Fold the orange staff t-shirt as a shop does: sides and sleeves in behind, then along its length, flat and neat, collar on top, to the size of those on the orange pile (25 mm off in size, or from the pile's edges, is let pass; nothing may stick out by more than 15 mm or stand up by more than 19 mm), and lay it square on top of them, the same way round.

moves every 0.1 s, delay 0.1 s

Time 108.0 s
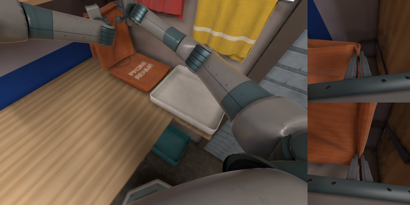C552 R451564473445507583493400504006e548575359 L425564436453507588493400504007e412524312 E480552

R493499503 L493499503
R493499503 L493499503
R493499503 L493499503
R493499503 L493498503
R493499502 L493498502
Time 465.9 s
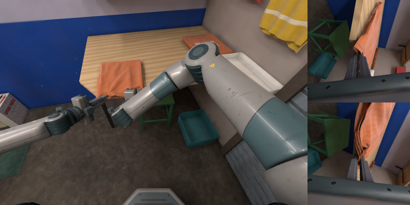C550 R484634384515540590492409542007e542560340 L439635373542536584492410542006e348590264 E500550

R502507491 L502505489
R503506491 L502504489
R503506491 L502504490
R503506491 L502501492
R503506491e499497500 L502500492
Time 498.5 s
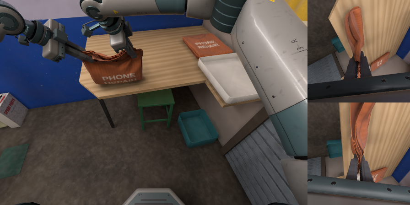C550 R481581389523586545484457589007e548518336 L437581381549575544484458589008e351552288 E500550

R499468510493500499500 L499468510493500499500
R499467511494499499500 L499468510493500499500
R500468510494500499500 L499468510494500499500e514484519
R500470509495500499500 L500469510495500499500
R500473508496500499500 L500472509495499499500
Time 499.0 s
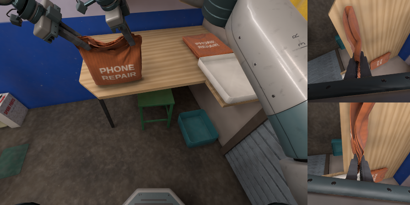C550 R480569393524590537483466593007e542514333 L436569385550578537484467593008e356546296 E500550

R500475508497500499500 L500475508
R500478507 L500478507497500500500
R500482506498500499500 L500481506498500500500
R501485504 L500485504498500500500
R501488503 L500488503
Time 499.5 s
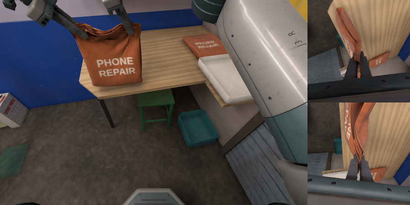C550 R479560397525591533483471594007e535511330 L435561389551580533483471594008e360541301 E500550

hold
L501495500
hold
R501498498499500500500
hold
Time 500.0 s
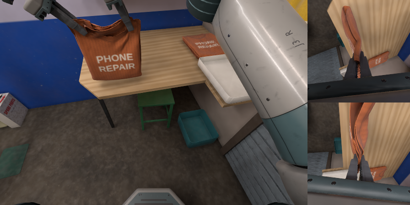C550 R479557398526591532483472594007e532510329 L435558390551580532483472595008e361540302 E500550

hold
hold
hold
hold
hold
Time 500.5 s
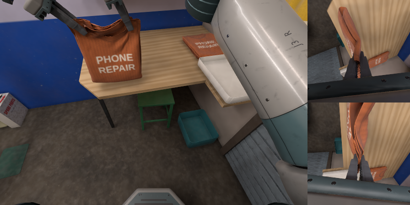C550 R479557398526591531483472595007e532510329 L435558390551580533483472595008e361540302 E500550

hold
hold
hold
L501498499499500500500
hold
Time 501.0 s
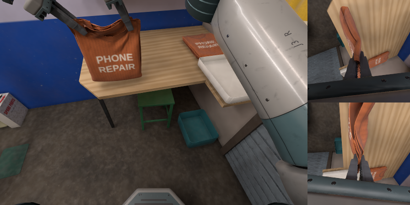C550 R479557398526591531483472595007e532510329 L435558390551580533483472595008e361540302 E500550

hold
hold
hold
hold
hold
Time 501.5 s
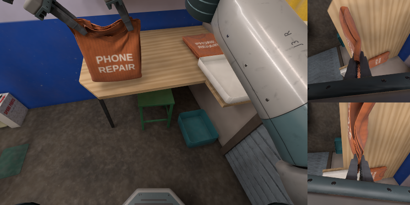C550 R479557398526591531483472595007e532510329 L435558390551580532483473595008e362540303 E500550

hold
R505499498500499500500 L505498498
R509499498 L509497496500499499500
R515498497500498500500 L514496495
R520497497500498500500 L519495494500498500500
R525496496500497500500 L524495492500498500500
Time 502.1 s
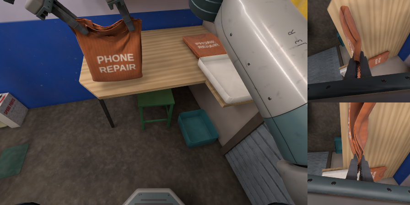C550 R481557397525591532482472594007e537510330 L437557390551580533482473595008e362540303 E500550

R529496495 L529495490500497500500
R534495494500497500500 L534495488500497500500e508493508
R538494493500496500500 L539494487500496500500
R543494492500496500500 L543493485500496500500
R545494490500495500500 L546493483500495500500
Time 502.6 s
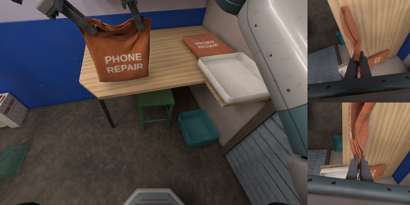C550 R491556396524591533478471593007e549508332 L447556387549580535479473594008e364538305 E500550

R547494489499495500500 L547493482501495500500
R546494489499495500500 L547493481501495500500
R546494488499495500500 L547494480501495500500
R546495488500495500500 L547495480500495500500e520486516
R545495487500495500500 L547495479500495500500
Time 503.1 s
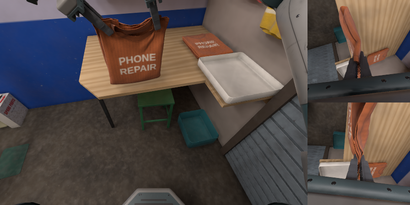C550 R508554393522591535472471592007e569506332 L464554381547579539473471592008e369534310 E500550

R545496486500495500500 L546495478500495500500
R545496485500495500500 L546495477500495500500
R544496484500495500500 L545495476500495500500
R544496484500495500500 L546495476500495500500
R544496483500495500500 L545496475500495500500
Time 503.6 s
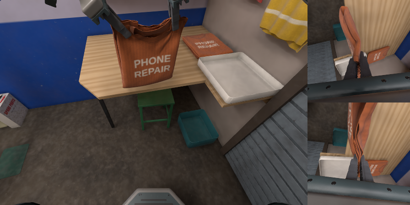C550 R524553388519591537466470589007e588505329 L481553373544579542467471590008e378528316 E500550

R544497482500495500500 L545496474500495500500
R543497481500495500500 L544496473500495500500
R541497480500496500500 L544497472500495500500e537480516
R540497480500496500500 L543497473501495500500
R537497480500496499500 L540497473501496500500
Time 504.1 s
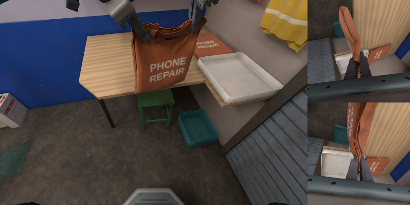C550 R540552382516591539461469587007e606507322 L498551364541579545461471587008e390522323 E500550

R535497481500496499500 L536497475501496500500
R531498483500496499500 L532498477500496500500
R527498485500496500500 L528499479
R522498486 L524498481500497500500
R519498488500497500500 L520498483
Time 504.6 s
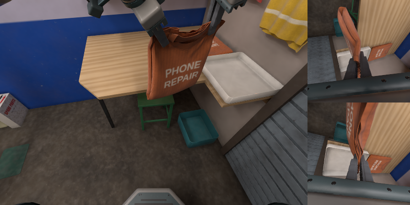C550 R553551376514590540456469584007e620509316 L512551355538579548456470585008e404514328 E500550

R515498489 L516498486500498500500
R512499491 L512499489
R507499494 L508499493
Re503499497
L501499497500499499500
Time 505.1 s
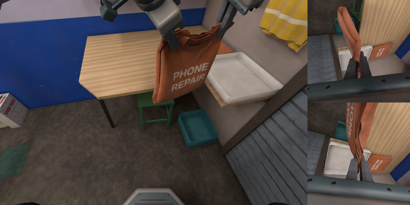C550 R559551372512590541454469583007e626511312 L519551350537579549455470584008e411511329 E500550

hold
hold
R499498499500499500500
hold
hold
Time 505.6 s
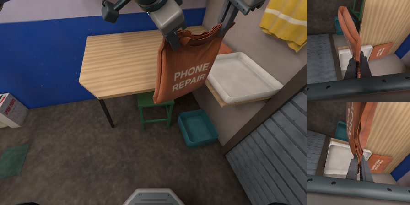C550 R560551372513591541454469583007e627510311 L519551350537579549454470583008e412511329 E500550

hold
hold
hold
R498499498 L498498499
R497499498 L497498498
hold
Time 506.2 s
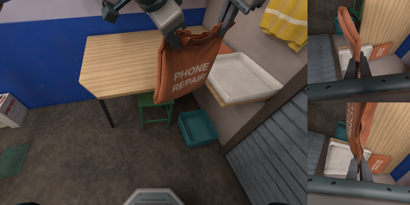C550 R560551372512591541454469583007e627510311 L519551350537579549454470584008e412511329 E500550

hold
hold
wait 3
R502498499500500499500 L501499500501499501500
R505498500501500499500 L505500501
R510498502 L510500503
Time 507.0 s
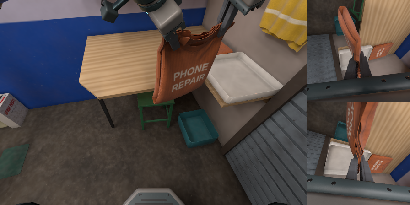C550 R560551372512591540454469583007e626510311 L519551350536579549454469583008e412511329 E500550

R515498504 L515500504501499500500
R520498506 L520499506501500500500
R524499507501500500500 L524499507
R527499508 L526499508501500500500
R527499508 L527499508
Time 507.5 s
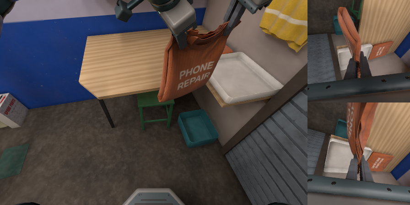C550 R566551374513590541454468583007e630512309 L526551352536579550454468583008e418510331 E500550

R528498508501500500500 L527499508502499500500e527497504
R527498508502500500500 L527499509
R527498508 L526499508502500500500
R526498508 L525499508
R523498507501500500500 L522499507501500500500
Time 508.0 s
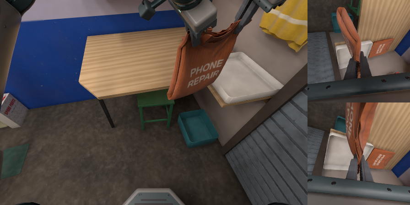C550 R577551378512590543454467583007e636515305 L536551356535578551454467582008e428509333 E500550

R520499506 L519499506
R515499504 L515498504501499500500
R511498503501500500500 L511498503
R506498501 L507498501
hold
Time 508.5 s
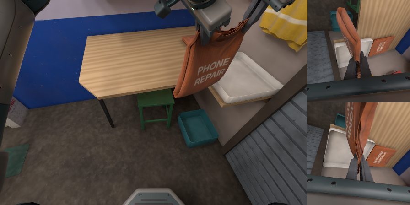C550 R584551380512589543454466582007e639517302 L543551359535578552454466582008e436509333 E500550

hold
hold
R499499499
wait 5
B501500500
B505502498
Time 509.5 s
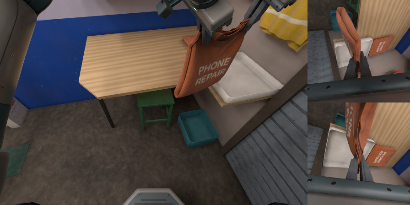C550 R584551381512589544455466582007e640518301 L544551359535578552454466582008e437509333 E500550

L498499499500500500500 B511505496
B519508493
B525510491
B531512489
B537515487
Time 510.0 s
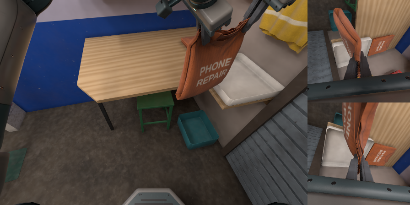C550 R584551381512589544454466582007e639518302 L543551359535578552454466582008e436509334 E500550

B542517485
B547518483
B551519482
B554521481
B556522480
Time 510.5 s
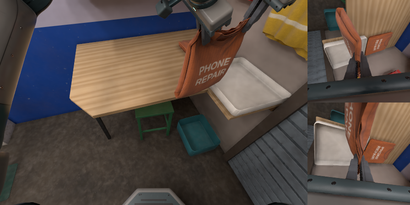C550 R584551381512589544454466582007e640518302 L544551359535578552454466582008e437509334 E500550

B559523479
B561524478
B561524478
B560523478
B559523479
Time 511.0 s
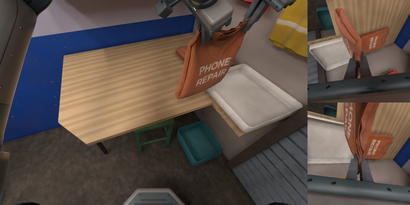C550 R585551381512589544454466582007e640518301 L544551359535578552454466582008e437509333 E500550

B558522479
B555521480
B551520481
B547519483
B543517485
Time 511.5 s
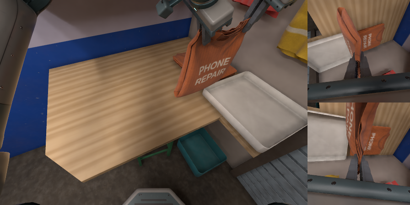C550 R585551381512589543454466582007e640518301 L544551359535578552454466582008e437509333 E500550

B538515487
B532513488
B526511490
B520508493
B514505495
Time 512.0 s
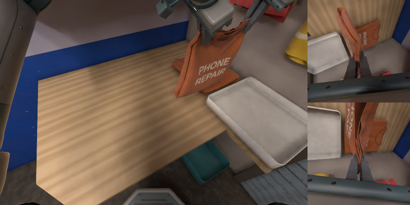C550 R585551380512589543454466582007e640517300 L544551358535578552454466582008e437509333 E500550

B507503498
hold
hold
hold
hold
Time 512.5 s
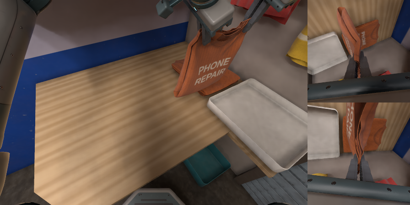C550 R585551380512589544454466582007e640518301 L544551358535578552454466582008e437509333 E500550

hold
hold
hold
hold
hold
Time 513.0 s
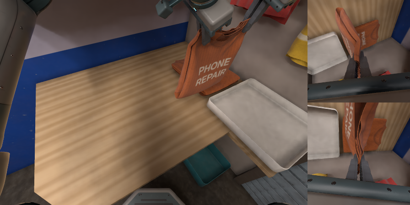C550 R584551381512589544454466582007e640518301 L544551359535578552454466582008e437509333 E500550

hold
hold
R501498499 L501499499
R503498500 L504499500500501500500
R507498501501501500500 L507499501501501499500
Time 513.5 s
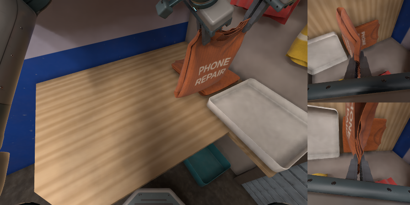C550 R585551381512589544454466582007e640518301 L544551359535578552454466582008e437509333 E500550

R511498502 L511500503502502499500
R515497503502501499500 L514500505
R518497504503501499500 L517500506503501499500
R521496505503501498500 L520500507503501499500
R523496506504502499500 L522501507503501499500
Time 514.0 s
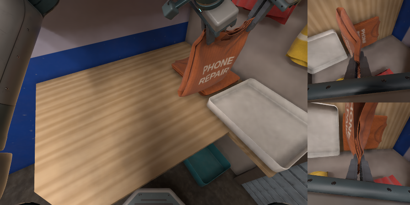C550 R589551382512589545455465582007e642519299 L548551361536577553455465582008e440510334 E500550

R524496506504502498500 L522501508503502498500
R525496507 L523501508504502498500
R524496506503502498500 L523501508504502498500
R524496506504501498500 L523500508504501498500
R524496506504502498500 L523501508503501499500
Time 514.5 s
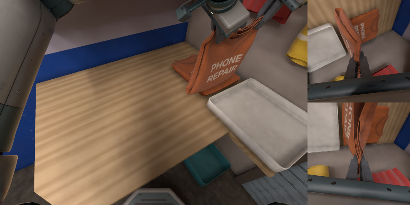C550 R598550385515586548456462581007e645521296 L557552364539574556456462581008e447512334 E500550

R523497506504501498500 L522500508503501499500
R521496505 L520501506503502499500
R519497505503501499500 L517500506503501498500
R516496504503501499500 L515500505503501498500
R513497503 L513499504e512502499
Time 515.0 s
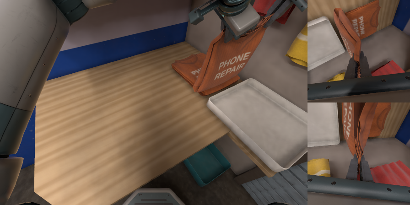C550 R608549388517584552456459580007e648523292 L566553368541571558456460580008e455514335 E500550

R511497502502501499500 L510499503502501499500
R508497501 L508499502
R505498500 L504499501
hold
L500499499501500500500
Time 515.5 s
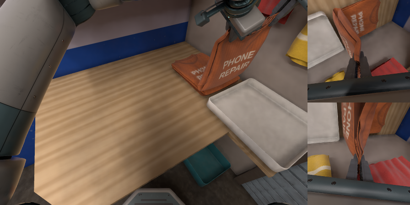C550 R611549389518583553456458580007e649524292 L570553369542569559456459580008e457514334 E500550

hold
R499498499
hold
hold
hold
R500498499 L499498499
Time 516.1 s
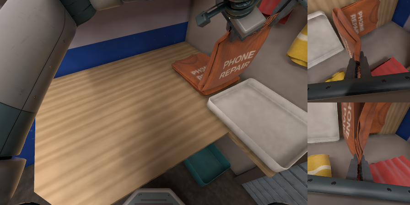C550 R612549389518583553456458580007e649524291 L570553369542569559456458580008e458514334 E500550

R502498498501500500500 L501498499
R504498498 L503499498
R506499498 L506499498501500500500
R508500499501500500500 L508500498
R509500499 L509500499
R509501500502500500500 L509501499501500501500
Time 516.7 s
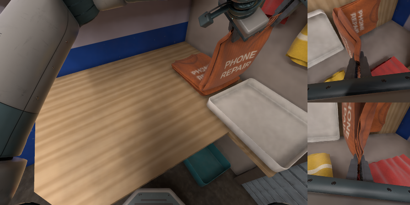C550 R615549389518582554456458579007e650525290 L573554369542569560456458579008e460514334 E500550

R509501500 L508501499
R508502500e504502494 L507502500502500501500
R507503500501500501500 L506503500
R506504500502500501500 L506505500502500500500
R505505501 L505507500502500500500
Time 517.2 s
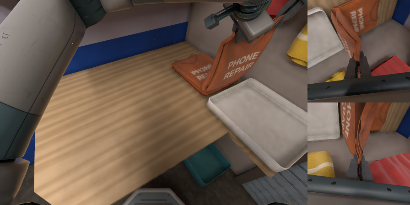C550 R618550389517582555456456579007e652525288 L576555370541568561457456579008e463514333 E500550

R504507501 L504508501
R502508501 L502508502
R499509503 L498508504
R496509505 L496509505
R494509508 L494509507
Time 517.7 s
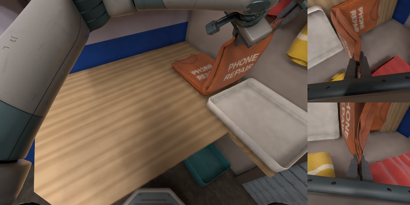C550 R619553390517581556457455578007e653527287 L577558371541567562456455578008e465516334 E500550

R493509509 L493510509
R493510511 L492510510
R493511511 L492511511
R493512512 L492513512501500501500
R492513513501500500500 L492514513e496510504
